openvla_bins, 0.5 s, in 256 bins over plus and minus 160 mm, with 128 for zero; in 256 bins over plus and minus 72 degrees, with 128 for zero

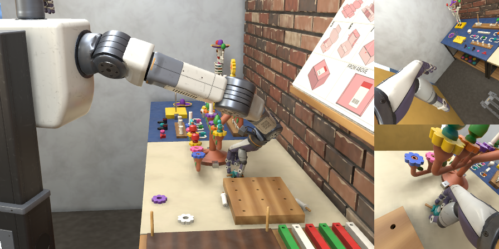R 170 173 1499, -19 97 13, -58 -21 79, 22, tips 15 21 124, 15 72 126, 6 44 74, -10 40 66, -21 39 60. L -565 -448 1621, 1 96 28, -27 27 -93, 96, tips 15 12 123, 21 -106 124, 4 -106 125, -13 -107 122, -28 -104 102. Base. Camera 601, -1 -96 -28

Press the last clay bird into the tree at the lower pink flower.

128 130 128 128 128 128 37 128 132 128 128 123 128 128 128 128 128 128 128 128 128 128 128 128 128 128 128 128 255 128 128 128 128 128 128 128 128 128 128 128 128 128 128 128 128 128 128
